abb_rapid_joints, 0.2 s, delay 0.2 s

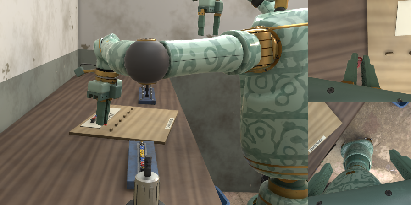R joints 142 33 -94 106 -93 120 -146, 395 -118 1171, 0 0 -100, 0 -100 0, 110. L joints 87 76 -79 113 115 -106 81, 454 395 913, 8 4 -100, 18 -98 -3, 9. Torso joints 265. Camera -229 1091 1205, 57 -79 -23, -81 -59 5
T_ROB_R: MoveAbsJ [141.8,32.6,-94.3,106.2,-92.8,120.5,-146.4], vmax, fine, tool0;
T_ROB_R: g_MoveTo 110.0;
T_ROB_L: MoveAbsJ [87.4,75.7,-78.9,113.1,115.2,-106.0,81.0], vmax, fine, tool0;
T_ROB_L: g_MoveTo 9.3;
Set_torso [264.7];

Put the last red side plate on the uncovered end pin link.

T_ROB_L: MoveAbsJ [84.7,84.5,-77.6,122.5,116.0,-102.9,63.5], vmax, fine, tool0;
T_ROB_L: g_MoveTo 6.8;
